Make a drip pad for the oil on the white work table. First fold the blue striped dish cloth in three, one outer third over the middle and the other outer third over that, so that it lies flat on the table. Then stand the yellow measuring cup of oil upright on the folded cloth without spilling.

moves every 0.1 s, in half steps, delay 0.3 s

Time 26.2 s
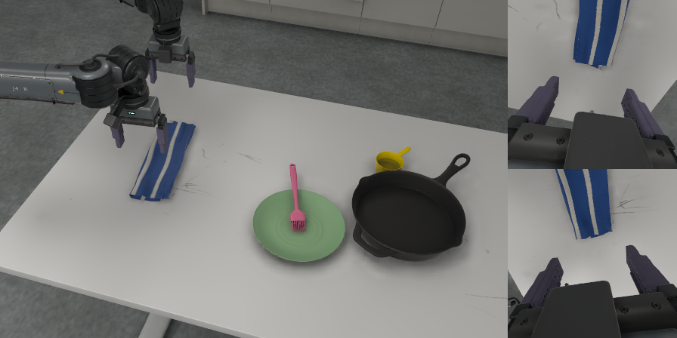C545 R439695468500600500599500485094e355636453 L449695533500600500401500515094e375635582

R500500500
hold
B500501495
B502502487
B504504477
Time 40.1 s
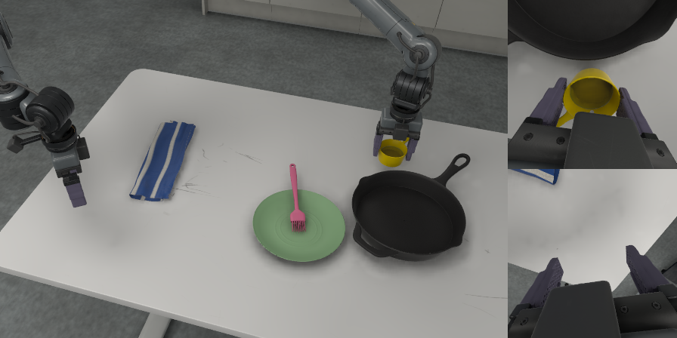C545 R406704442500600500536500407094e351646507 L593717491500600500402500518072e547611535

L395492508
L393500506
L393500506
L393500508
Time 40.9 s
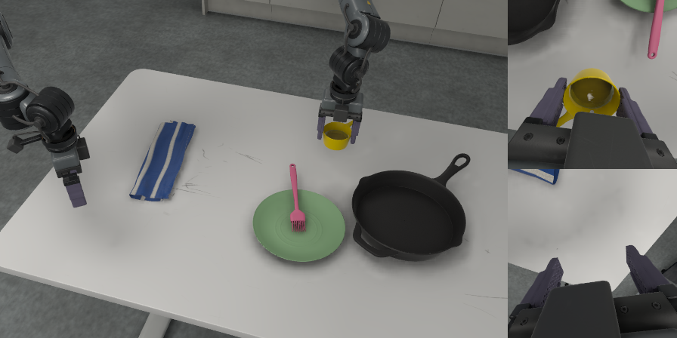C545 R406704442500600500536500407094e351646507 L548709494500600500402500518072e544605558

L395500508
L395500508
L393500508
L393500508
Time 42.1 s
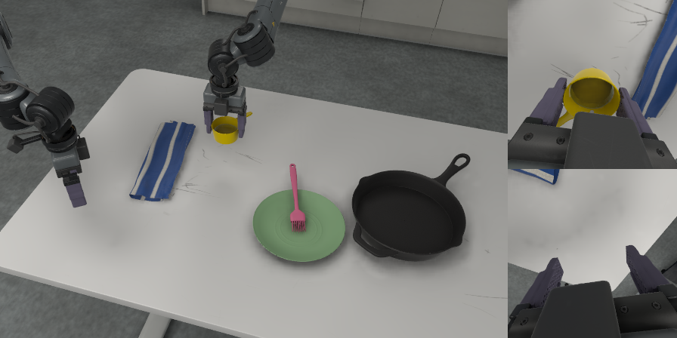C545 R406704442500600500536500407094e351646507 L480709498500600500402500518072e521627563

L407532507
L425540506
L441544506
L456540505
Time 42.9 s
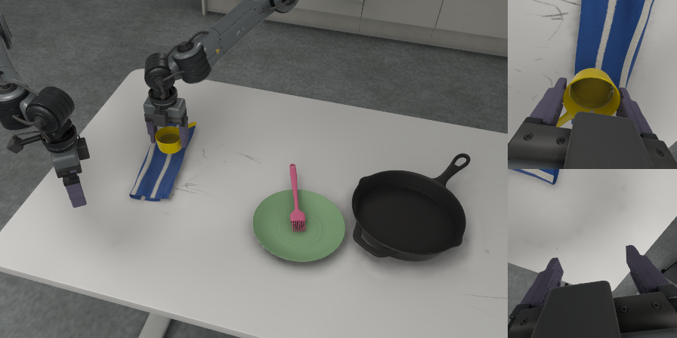C545 R406704442500600500536500407094e351646507 L447722500500600500402500518072e517637545

L498502500
hold
hold
hold
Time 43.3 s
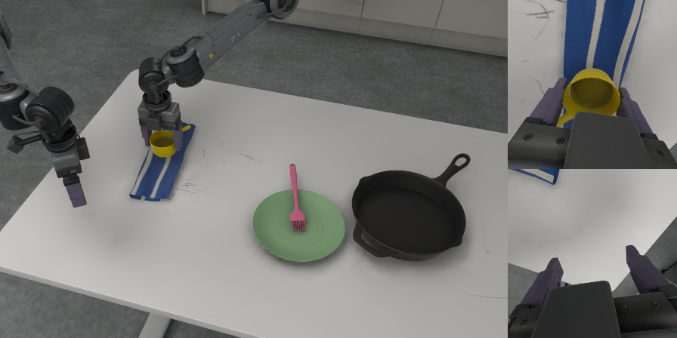C545 R406704442500600500536500407094e351646507 L445724500500600500402500518072e516638543

L500504500
L500510500
L500516500
L500520500
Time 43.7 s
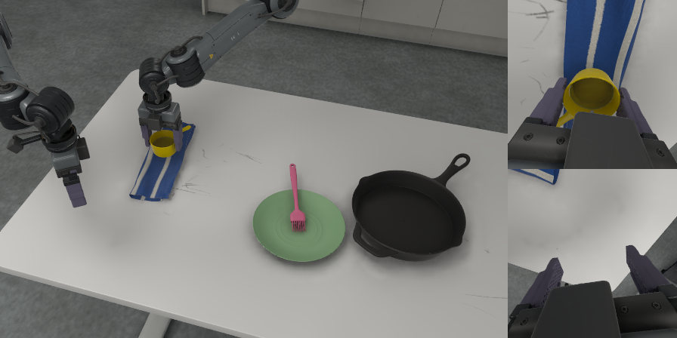C545 R406704442500600500536500407094e351646507 L445724500500600500402500518072e516638543

L500518500
L500516500
L500514500
L500510500
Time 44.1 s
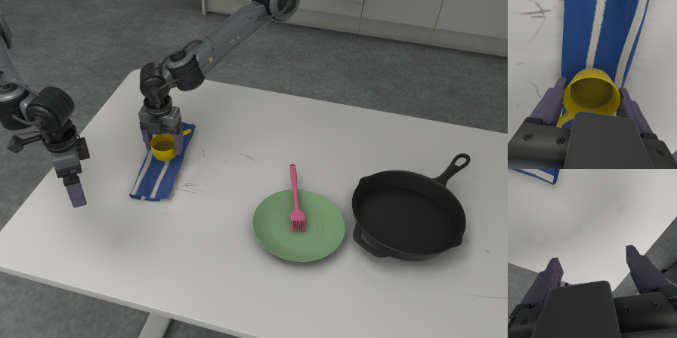C545 R406704442500600500536500407094e351646507 L445728500500600500402500518072e516638541

L500508500
hold
hold
L500500500
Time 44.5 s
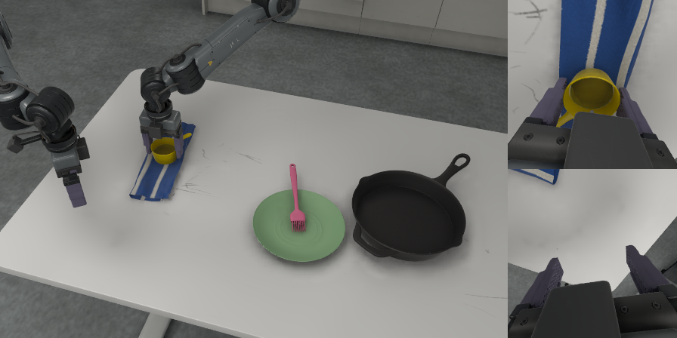C545 R406704442500600500536500407094e351646507 L445731500500600500402500518072e516639539

hold
hold
L500500500500500500522
hold
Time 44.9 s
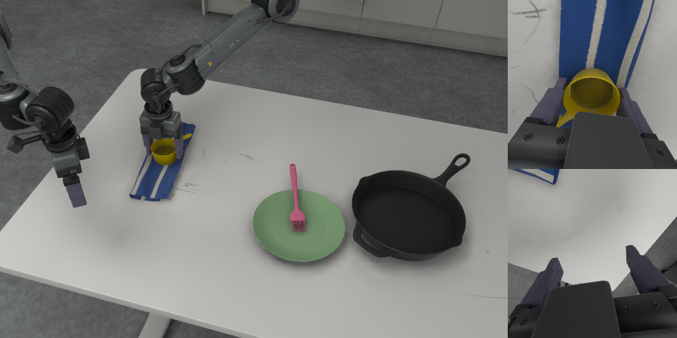C545 R406704442500600500536500407094e351646507 L445731500500600500402500518072e516639539

hold
hold
hold
hold
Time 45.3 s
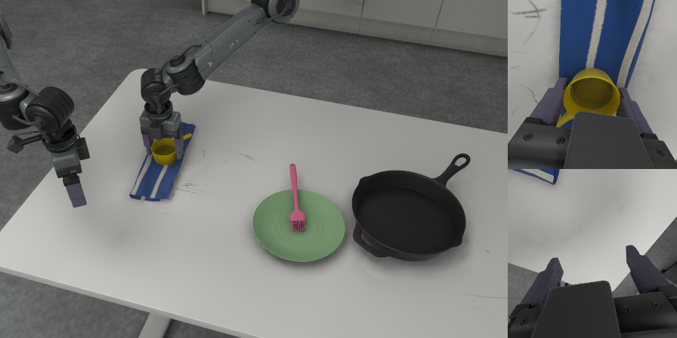C545 R406704442500600500536500407094e351646507 L445731500500600500402500518072e516639539

hold
L500492502
L500480500
L500460500
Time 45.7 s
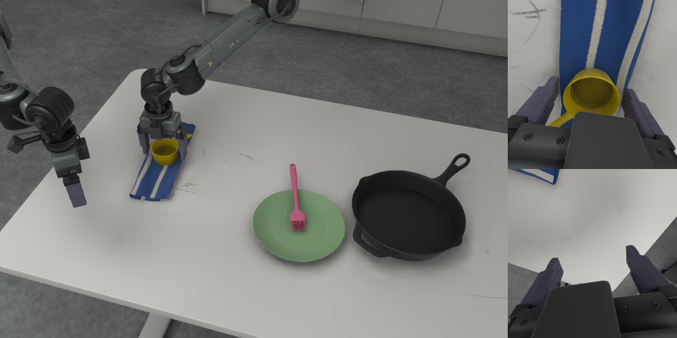C545 R406704442500600500536500407094e351646507 L445731500500600500402500518094e516639539

L500442500
L498426502
L498416500
L498416498
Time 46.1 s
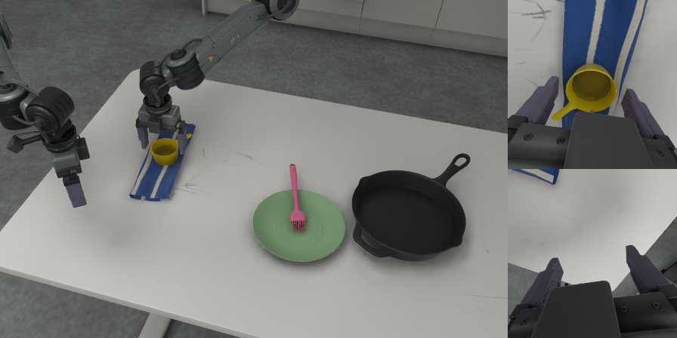C545 R406704442500600500536500407094e351646507 L445721500500600500402500518094e516638544

L500424500
L500444500
L502464500
L502482498
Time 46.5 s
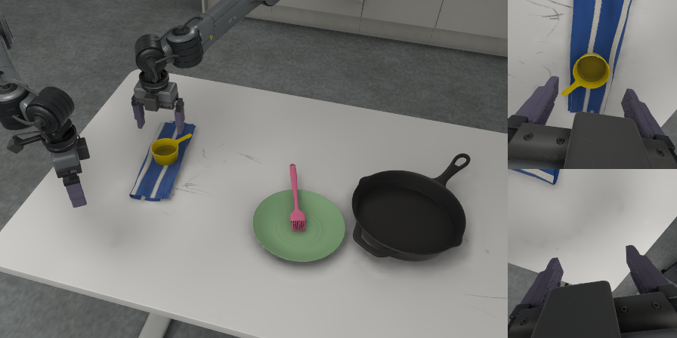C545 R406704442500600500536500407094e352646507 L444703500499600500402499518094e505637562

hold
hold
hold
hold
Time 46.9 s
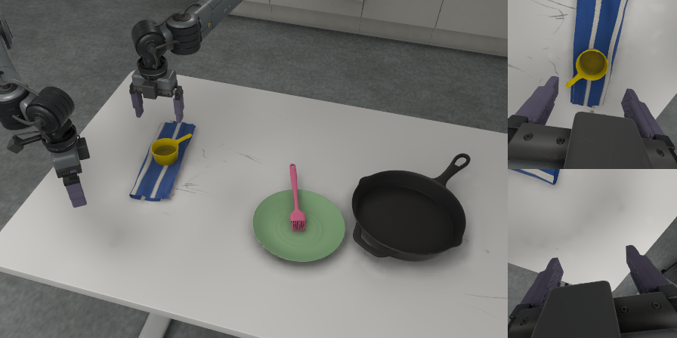C545 R406704442500600500536500407094e351646507 L445700500500600500402500518094e501636566

hold
hold
hold
hold
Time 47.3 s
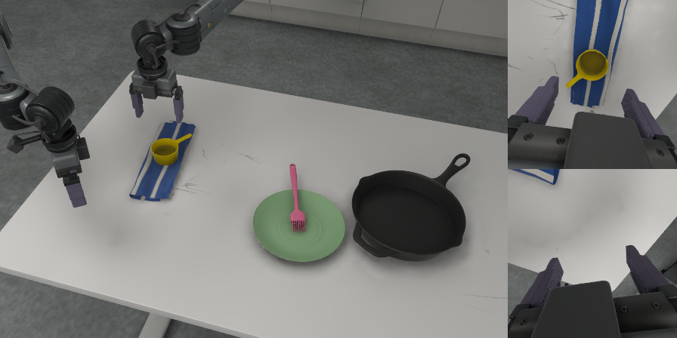C545 R406704442500600500536500407094e351646507 L445700500500600500402500518094e501636566

hold
hold
hold
hold
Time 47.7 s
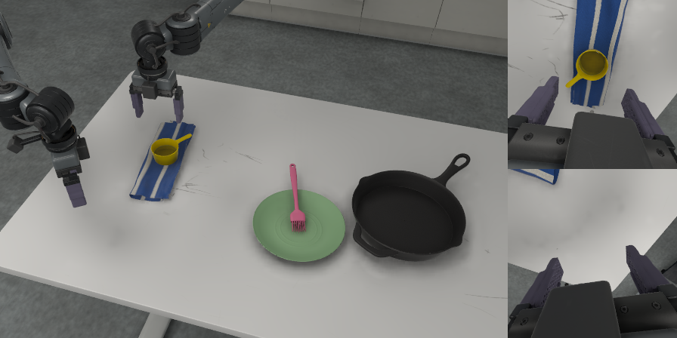C545 R406704442500600500536500407094e351646507 L445700500500600500402500518094e501636566

hold
hold
hold
hold
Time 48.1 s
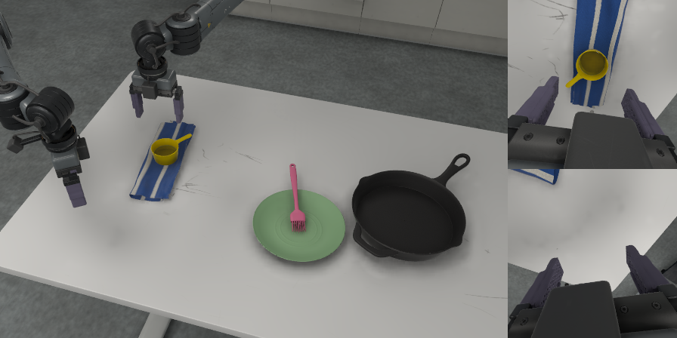C545 R406704442500600500536500407094e351646507 L445700500500600500402500518094e501636566

hold
hold
hold
hold
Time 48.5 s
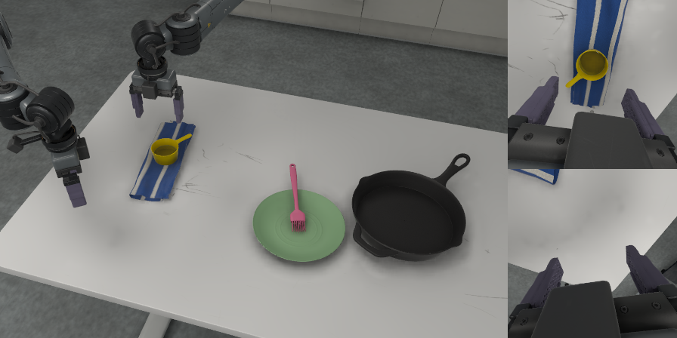C545 R406704442500600500536500407094e351646507 L445700500500600500402500518094e501636566

done
